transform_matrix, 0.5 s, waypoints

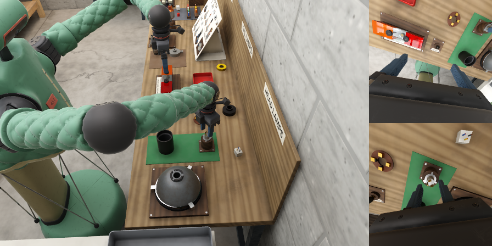R 774 -180 906, 0 0 -100, 45 -89 0, 40. L 635 86 1090, 0 0 -100, 0 -100 0, 110. Base. Camera 611 -969 1782, 6 70 -72, 99 -14 -4
right matrix: 0.892 0.451 0.000 0.774 0.451 -0.892 0.002 -0.180 0.001 -0.002 -1.000 0.906; gripper: 0.040
left matrix: 1.000 0.001 -0.001 0.635 0.001 -1.000 0.001 0.086 -0.001 -0.001 -1.000 1.090; gripper: 0.110
base: 0.000 0.000 0.000

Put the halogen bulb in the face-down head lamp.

right matrix: 0.884 0.467 0.000 0.775 0.467 -0.884 0.002 -0.180 0.001 -0.002 -1.000 0.876
left matrix: 1.000 0.001 -0.001 0.636 0.001 -1.000 0.001 0.086 -0.001 -0.001 -1.000 1.090
